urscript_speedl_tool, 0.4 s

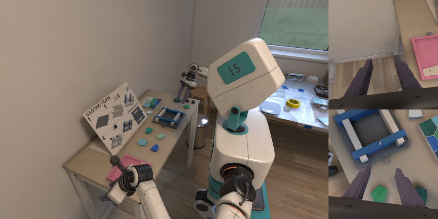R 123 755 1220, -36 91 -21, -51 0 86, 56. L -224 687 426, -58 77 27, 41 0 91, 50. Base. Camera 844, 0 57 82, 100 0 0

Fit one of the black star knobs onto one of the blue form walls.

speedl(in_tool([-0.110, 0.055, -0.043, 0.44, -0.38, -1.31]), a=5) # right
rq_move(144) # right
speedl(in_tool([0.000, 0.000, 0.000, 0.00, 0.00, 0.00]), a=5) # left
rq_move(156) # left
set_base([0.000, 0.000, 0.000])
